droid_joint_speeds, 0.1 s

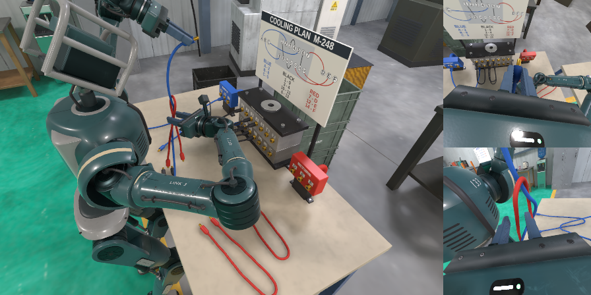R joints 111 48 -110 125 7 46 -95, 261 7 320, -49 86 -17, 87 49 -1, 31. L joints 155 23 -81 101 -75 86 68, 326 -7 575, 78 -26 -57, -33 -94 -2, 16. Torso joints 411. Base. Camera 105 -694 808, 32 67 -67, 90 -43 1

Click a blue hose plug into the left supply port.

[0.00, 0.00, 0.00, 0.00, 0.00, 0.00, 0.00, 0.93, 0.00, 0.00, 0.00, 0.00, 0.00, 0.00, 0.00, 1.00, 0.000, 0.000, 0.000, 0.00]
